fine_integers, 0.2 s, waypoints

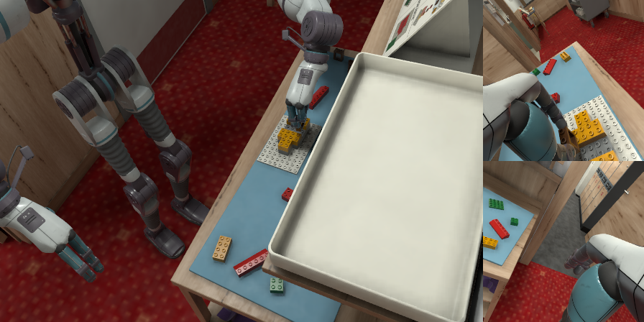R 428 -435 249, 1 1 -100, 100 1 1, 119, tips 21 -14 152, 30 130 154, 6 130 155. L 555 229 119, 1 -2 -100, -27 96 -3, 13, tips 21 -35 153, 23 -81 154, 9 -55 79. Base. Camera 1047 -470 1096, -44 40 -80, 78 62 -12
42776,-43538,24856,22072,22342,140,11900,2135,-1351,15194,2992,12960,15360,577,13027,15451,55523,22855,11881,-4215,31044,-383,1280,2090,-3485,15253,2349,-8079,15431,904,-5532,7929,0,0,0

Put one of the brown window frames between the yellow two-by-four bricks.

42795,-43553,24840,22072,22342,130,11900,2126,-1344,15195,2996,12954,15362,572,13023,15453,55244,23400,11081,-3003,31281,-408,0,2390,-5285,14853,2609,-6300,14923,904,-5632,7830,-7,-2,-2
